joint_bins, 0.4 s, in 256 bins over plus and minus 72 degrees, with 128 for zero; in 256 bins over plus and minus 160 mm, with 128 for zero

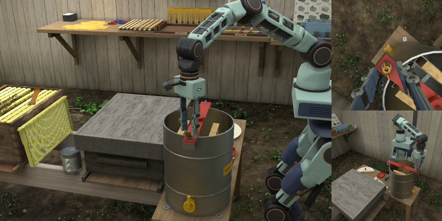R joints -19 55 49 70 -40 72 -167, 468 430 412, 0 1 -100, 80 -60 -1, 42. Torso joints 373. Base. Camera 232 1605 1000, 24 -88 -40, -97 -25 -2

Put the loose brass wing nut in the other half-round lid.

123 124 117 128 137 124 179 96 128 128 128 128
